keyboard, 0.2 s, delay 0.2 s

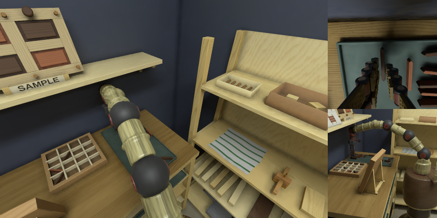R -339 710 783, 0 100 -1, 75 0 67, 13. Base. Camera 771, 0 59 81, 100 0 0

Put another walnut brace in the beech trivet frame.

-
